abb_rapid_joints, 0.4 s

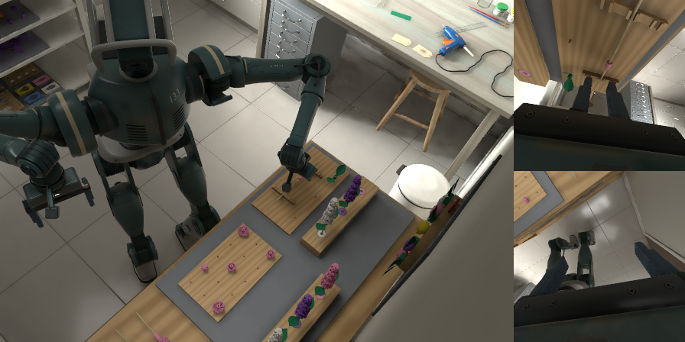R joints -2 122 30 117 -49 97 -141, 313 -314 385, 0 0 -100, 0 -100 0, 110. L joints 96 70 -115 118 -109 100 -19, 347 407 107, -14 47 -87, -94 -35 -4, 25. Torso joints 380. Base. Camera 980 -279 1369, -46 35 -82, 51 85 8
T_ROB_R: MoveAbsJ [-1.6,121.6,30.0,117.2,-49.2,96.7,-141.2], vmax, fine, tool0;
T_ROB_R: g_MoveTo 110.0;
T_ROB_L: MoveAbsJ [96.4,69.6,-114.6,118.5,-108.8,99.9,-18.8], vmax, fine, tool0;
T_ROB_L: g_MoveTo 24.9;
Set_torso [379.5];
Set_base [0.0,0.0,0.0];

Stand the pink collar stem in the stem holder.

T_ROB_R: MoveAbsJ [-1.5,121.7,30.1,117.0,-49.1,96.8,-141.2], vmax, fine, tool0;
T_ROB_L: MoveAbsJ [95.7,65.5,-119.4,119.7,-110.8,101.0,-16.5], vmax, fine, tool0;
Set_torso [378.4];
Set_base [-0.2,0.0,0.0];
